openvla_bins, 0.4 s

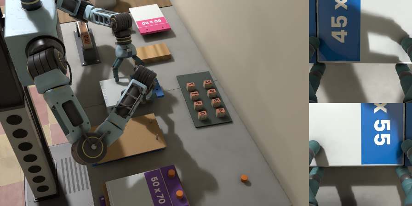R -64 -19 1444, -13 30 95, 96 -21 20, 98, tips 19 -57 131, 19 58 131, -19 57 131, -19 -59 131. L -103 -116 1535, 13 93 35, -96 21 -20, 99, tips 19 57 131, 19 -58 131, -19 -57 131, -19 58 132. Base. Camera 1101, 0 -69 -73

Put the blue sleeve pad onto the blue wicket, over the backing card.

128 145 72 128 128 128 222 128 128 128 128 128 128 128 128 129 128 128 128 129 144 72 128 128 128 222 128 128 128 128 128 128 128 128 128 128 128 127 128 128 128
